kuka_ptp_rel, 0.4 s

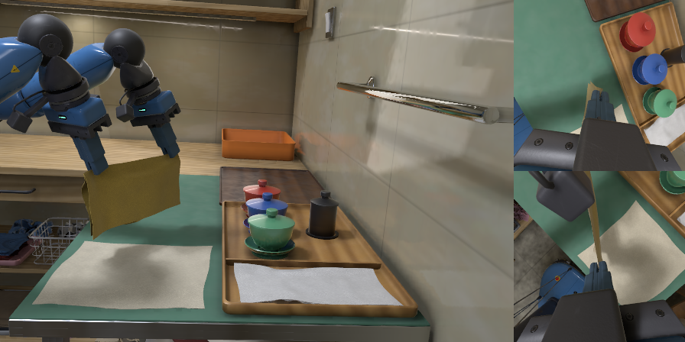R joints -14 7 119 15 -105 -29, 491 -59 972, 27 32 -91, 76 -65 0, 2. L joints -20 24 94 -20 -99 66, 621 94 973, 40 20 -89, 74 -64 19, 2. Torso joints 706. Base. Camera 598 -918 1159, 20 96 -22, 98 -19 6

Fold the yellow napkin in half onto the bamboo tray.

R: PTP_REL {A1 0.67, A2 -1.44, A3 1.80, A4 -0.36, A5 0.11, A6 1.13}
R: GRIP(0.0)
L: PTP_REL {A1 -1.08, A2 -0.03, A3 -0.12, A4 0.40, A5 0.84, A6 -0.29}
L: GRIP(0.0)
